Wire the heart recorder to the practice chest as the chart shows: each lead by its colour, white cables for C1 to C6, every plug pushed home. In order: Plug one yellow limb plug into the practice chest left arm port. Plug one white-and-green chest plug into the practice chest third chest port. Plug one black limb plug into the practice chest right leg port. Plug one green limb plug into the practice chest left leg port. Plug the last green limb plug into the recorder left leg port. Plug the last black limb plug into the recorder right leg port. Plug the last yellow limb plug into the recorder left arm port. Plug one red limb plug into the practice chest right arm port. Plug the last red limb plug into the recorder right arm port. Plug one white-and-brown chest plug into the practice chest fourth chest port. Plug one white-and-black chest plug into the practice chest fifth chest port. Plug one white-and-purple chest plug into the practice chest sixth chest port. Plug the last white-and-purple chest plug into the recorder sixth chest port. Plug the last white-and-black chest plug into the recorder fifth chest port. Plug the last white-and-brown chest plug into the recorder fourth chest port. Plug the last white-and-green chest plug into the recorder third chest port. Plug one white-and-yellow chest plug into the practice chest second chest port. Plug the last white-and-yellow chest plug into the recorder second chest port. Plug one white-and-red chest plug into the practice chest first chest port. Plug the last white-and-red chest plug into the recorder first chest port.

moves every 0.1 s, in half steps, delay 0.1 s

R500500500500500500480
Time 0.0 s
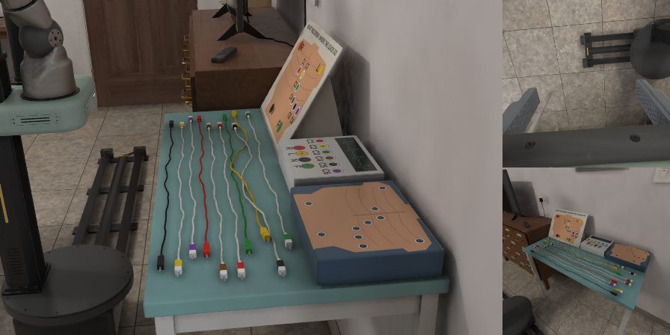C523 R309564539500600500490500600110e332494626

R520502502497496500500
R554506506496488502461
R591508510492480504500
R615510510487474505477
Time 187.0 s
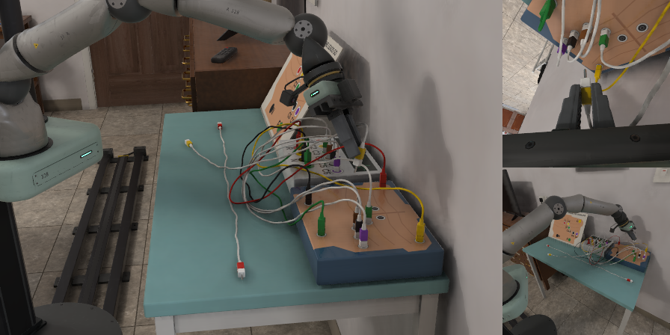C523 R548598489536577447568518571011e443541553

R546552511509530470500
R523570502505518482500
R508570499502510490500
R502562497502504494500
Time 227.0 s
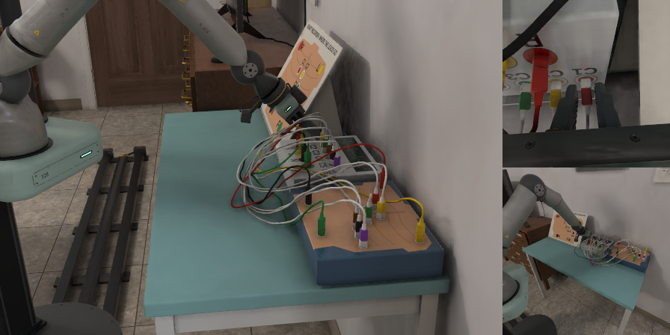C523 R535620582568573508488500599019e430517571

R471442496
R462422495
R453404494
R441402493500498503540
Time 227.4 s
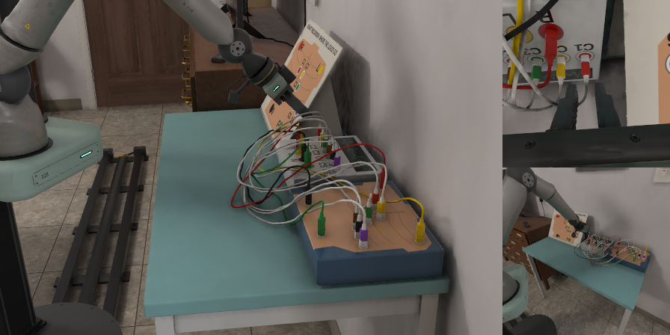C523 R526602581568573508488500599021e417506570

R421420491500498503540
R402440487500500500534
R402458490
R412472489
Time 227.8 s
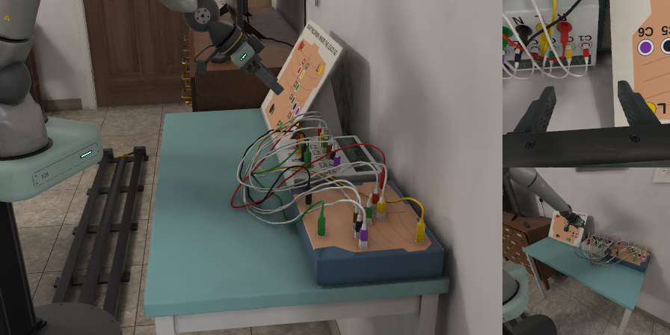C523 R505589579568573508488500599070e395494567

R421478491
R434482493
R447486495
R459488496e457490509
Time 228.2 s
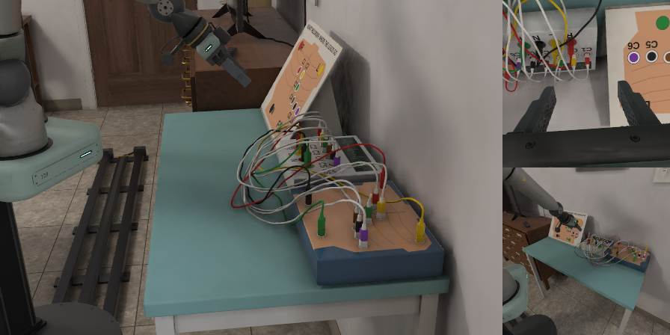C523 R493586577568573508488500599070e380490566

R475492497
hold
hold
hold
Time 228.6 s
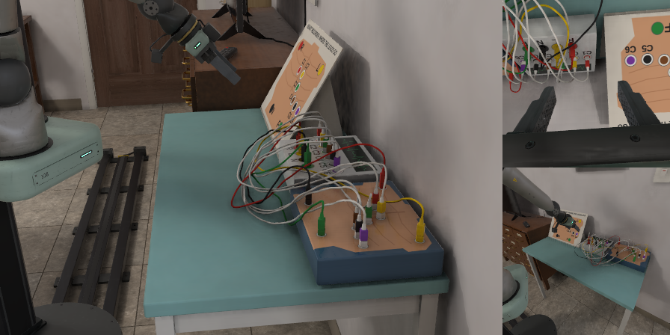C523 R490585577568573508488500599070e377489567

hold
hold
hold
hold
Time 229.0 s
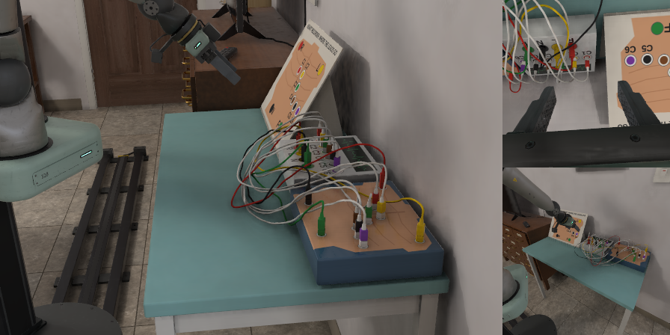C523 R490585577568573509488500599070e377489567

hold
hold
hold
hold
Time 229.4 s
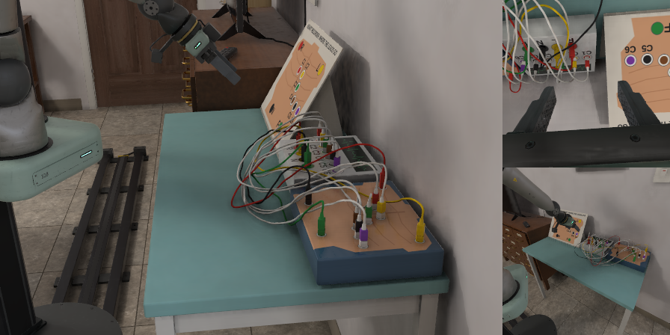C523 R490585577568573509488500599070e377489567

done
